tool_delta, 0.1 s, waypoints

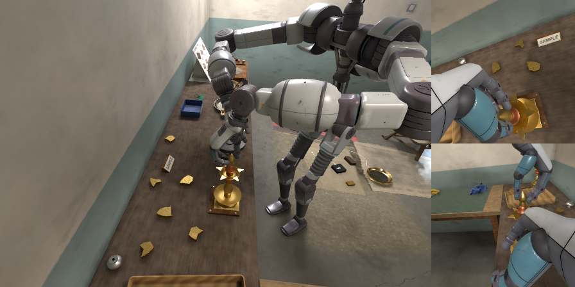R 158 617 868, 56 81 -18, -31 1 -95, 29, tips 21 24 153, 22 92 155, 9 54 93. L 76 583 671, 37 93 8, 90 -38 21, 19, tips 21 -35 153, 34 -74 154, 8 -76 154. Base. Camera 839, 2 61 79, 100 -4 0

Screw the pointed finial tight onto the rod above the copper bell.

R499500500501500500501t500500500i499501499m500500500 L502500500500483543486t503472491i497512496m500513495 B500500500
